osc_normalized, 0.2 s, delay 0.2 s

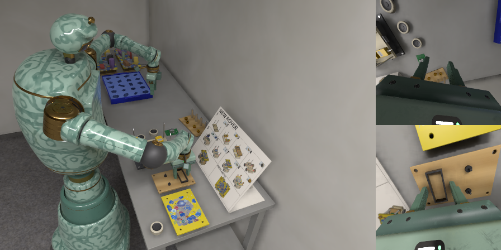R 482 -109 41, 0 -1 -100, -97 -25 1, 54. L 371 370 226, 1 -1 -100, 26 97 0, 45. Base. Camera 326 -1008 1008, 15 79 -59, 99 -14 6

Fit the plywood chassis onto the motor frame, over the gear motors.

[0.001, 0.003, -0.004, 0.000, 0.000, 0.000, 0.64, 0.000, 0.000, 0.000, 0.000, 0.000, 0.000, 0.19, 0.000, 0.000, 0.000]
